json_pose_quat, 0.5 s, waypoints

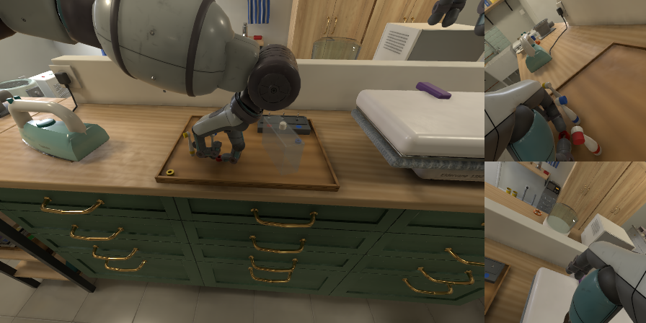R 731 -185 321, 0 0 -100, 100 0 0, 119, tips 21 -14 152, 30 130 154, 6 130 155. L 601 203 25, 0 2 -100, 7 -100 -2, 3, tips 24 -41 133, 27 -75 135, 8 -54 86. Camera 257 26 345, 73 24 -65, 31 -95 0
{"right": {"position": [0.731, -0.185, 0.321], "rotation": [0.000, -0.707, -0.707, 0.000], "gripper": 0.119, "thumb": [0.021, -0.014, 0.152], "index": [0.030, 0.130, 0.154], "middle": [0.006, 0.130, 0.155]}, "left": {"position": [0.601, 0.203, 0.025], "rotation": [0.012, -0.999, -0.037, 0.001], "gripper": 0.003, "thumb": [0.024, -0.041, 0.133], "index": [0.027, -0.075, 0.135], "middle": [0.008, -0.054, 0.086]}}

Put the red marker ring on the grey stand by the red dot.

{"right": {"position": [0.730, -0.185, 0.321]}, "left": {"position": [0.608, 0.202, 0.090], "rotation": [0.011, -1.000, -0.002, 0.000], "gripper": 0.001, "thumb": [0.024, -0.042, 0.133], "index": [0.027, -0.073, 0.134]}}
